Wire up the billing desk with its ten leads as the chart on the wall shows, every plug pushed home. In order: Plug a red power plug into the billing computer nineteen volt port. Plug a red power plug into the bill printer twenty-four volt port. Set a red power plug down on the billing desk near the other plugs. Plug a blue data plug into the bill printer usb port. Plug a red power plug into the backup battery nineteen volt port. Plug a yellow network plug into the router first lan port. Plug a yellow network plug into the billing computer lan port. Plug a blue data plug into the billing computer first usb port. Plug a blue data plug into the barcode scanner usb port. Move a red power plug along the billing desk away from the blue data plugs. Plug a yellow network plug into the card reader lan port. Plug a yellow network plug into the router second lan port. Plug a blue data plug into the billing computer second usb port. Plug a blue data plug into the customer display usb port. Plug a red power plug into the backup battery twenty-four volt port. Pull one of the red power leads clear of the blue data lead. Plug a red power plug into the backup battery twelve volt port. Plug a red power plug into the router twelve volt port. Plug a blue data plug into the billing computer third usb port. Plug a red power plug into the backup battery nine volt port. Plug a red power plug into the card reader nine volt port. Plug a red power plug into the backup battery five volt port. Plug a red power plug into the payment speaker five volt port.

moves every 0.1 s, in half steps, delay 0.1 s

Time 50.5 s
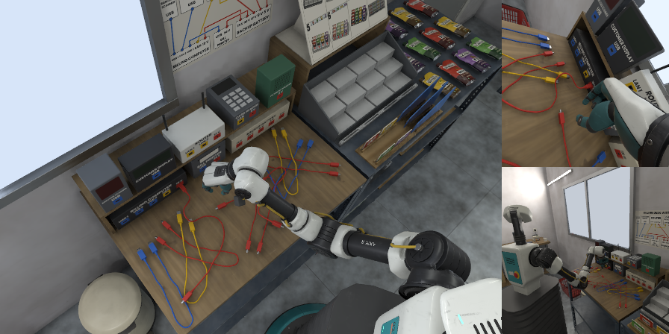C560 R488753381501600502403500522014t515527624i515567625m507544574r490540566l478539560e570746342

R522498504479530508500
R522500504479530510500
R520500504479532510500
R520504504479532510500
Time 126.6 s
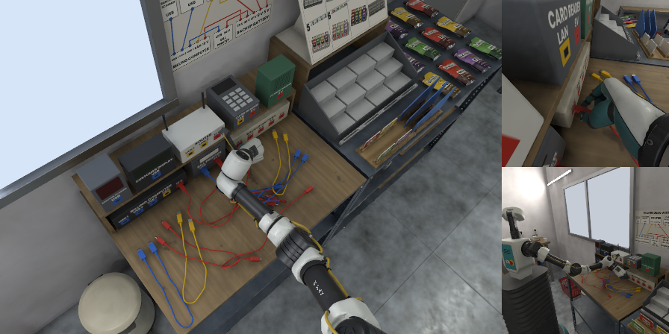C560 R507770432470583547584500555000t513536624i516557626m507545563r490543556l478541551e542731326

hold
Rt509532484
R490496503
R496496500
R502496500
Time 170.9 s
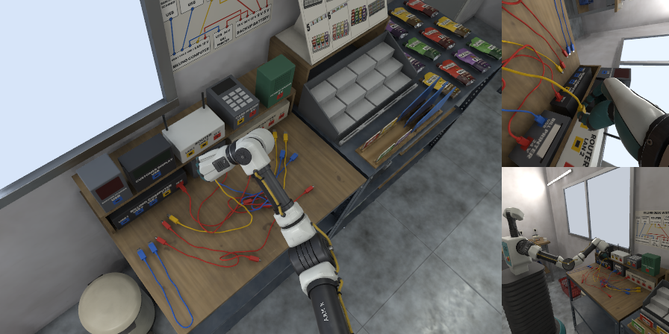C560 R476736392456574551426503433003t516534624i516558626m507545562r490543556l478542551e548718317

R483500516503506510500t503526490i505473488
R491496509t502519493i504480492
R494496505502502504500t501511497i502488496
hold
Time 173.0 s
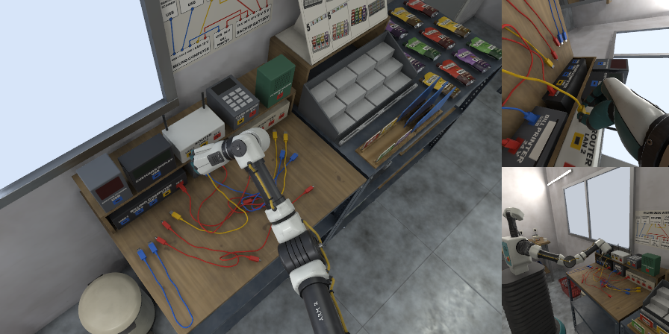C560 R472736398453571552424498435004t515533624i516557626m507545562r490543556l478542551e542714318

R494496505
R496496500
hold
hold
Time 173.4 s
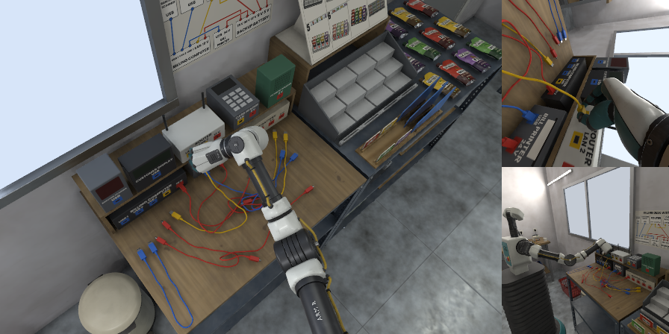C560 R471736398453571552424498435004t516533624i516557626m507545562r490543556l478542551e540713318

hold
hold
R494496505500500498500t502516495i503485495
R489496511498498496500t502517494i503484494
R489496511t502519493i503482493
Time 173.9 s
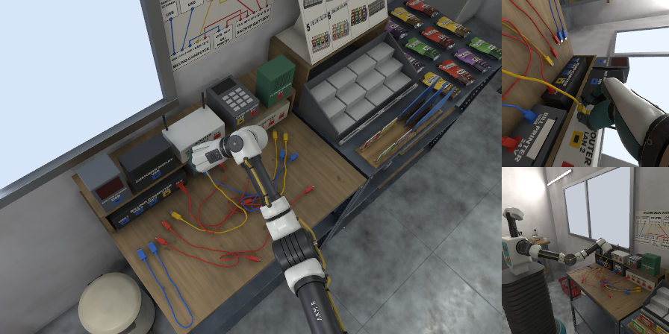C560 R470736400454572552425498434003t517533624i517558626m507545562r490543556l478542551e536710319

R491496507t501522492i503478491
R493498507t501525490i504474488
R493498509t501528488i505471486
R495498509t502531486i507468483
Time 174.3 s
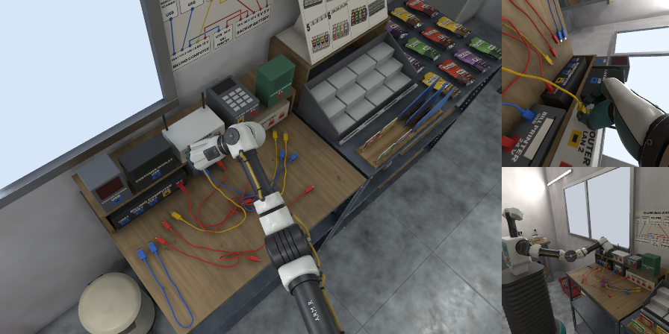C560 R469736400454573551425498434003t517534624i516558626m507545562r490543556l478542551e533706319

R497498506t502534483i507465480
R496498504t502533484
R496498502
R496498498
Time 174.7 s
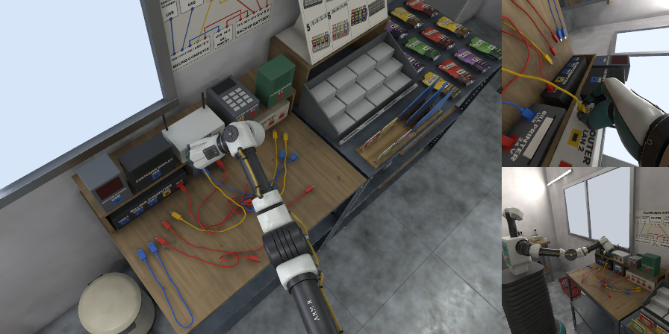C560 R469736401454573551425499434002t517535624i516557626m507545562r490543556l478542551e531704320

R498498496
R501496494
R503496492
R503496492
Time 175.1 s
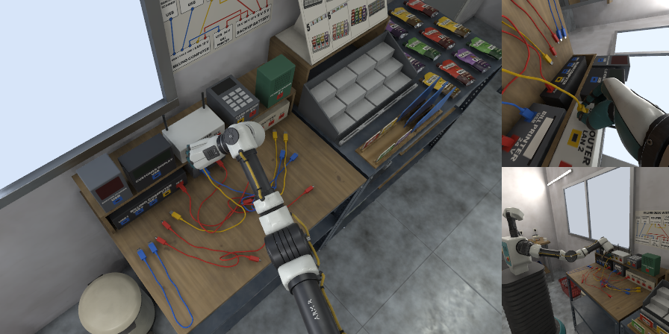C560 R469736401454572551425499434002t516534624i516557626m507545562r490543556l478542551e534707319

R503496492
Rt502527488i506472486
Rt501521492i504478490r500501499
Rt502524490i505475488
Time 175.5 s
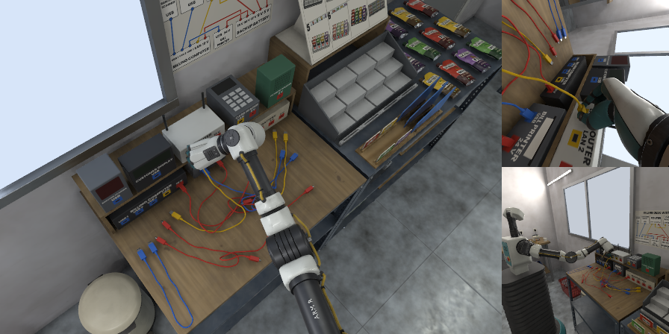C560 R469736401454572551425499434003t516534624i516557626m507545562r490544555l478542551e534708319

Rt501513496i503486495
Rt500501500i500499500r500499500
Rt500498500i499502500
Rt500497500i499504500
Rt500492499i499510499m500500502r500499502l500499501
Rt500492500i499510499m500497504r500499503l500499503
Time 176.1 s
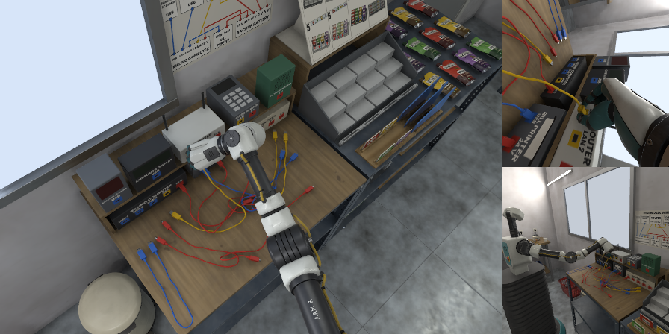C560 R470736400454572551425499434009t515529624i515562626m507545563r490542556l478541551e535708319

Rt500496500i500506499m500499505r500498507l501498506
Ri500501500m499499508r500499506
R505488489t500502500l501499502
R516478476m500500506r500500502l500500502
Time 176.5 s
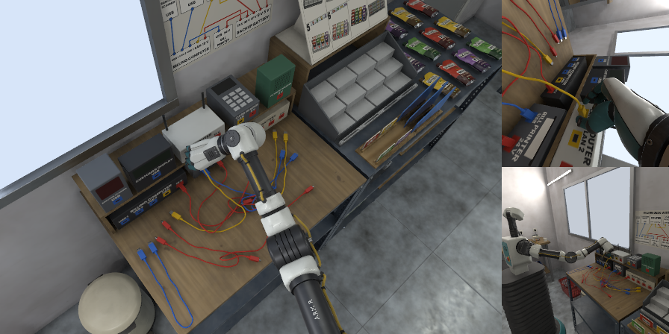C560 R470736400454572551425499434016t515525624i515568625m506543569r490541562l478539556e535708319

R526474459m500500502r500500502
R528480439502496502500m500500502r500500502
R518500420502492502500r500500502l500500502
R501524409500486500500
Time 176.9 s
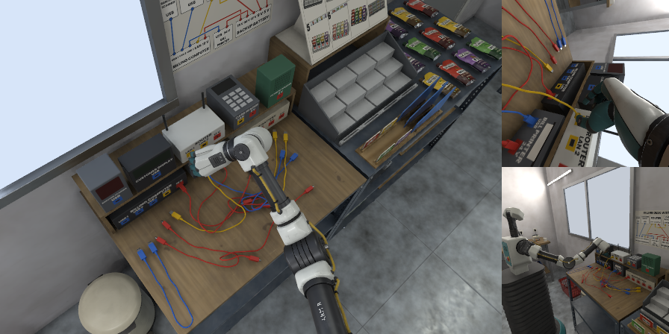C560 R474733391453572551426499433015t515526624i515568625m506543573r490541565l478539558e547716318

R481546411500484500500l501500501
R466558425500484502500l501500501
R455568434500482502500
R449570447500484500500
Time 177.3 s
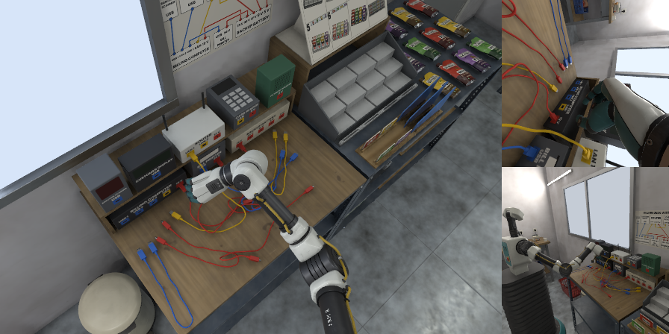C560 R470743375448571547433499426015t515526624i515568625m506543574r490541566l479539559e557726313

R448566459502484500500
R451562471502484500500
R460554486502486502500
R469548495500490502500
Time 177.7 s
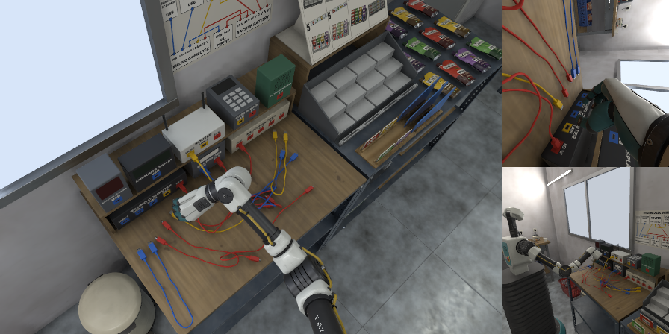C560 R460757367443571541442500419015t515526624i515568625m506543574r490540566l479539560e548733307

R480540500500494500500
R490528499
R496516498
R500508498
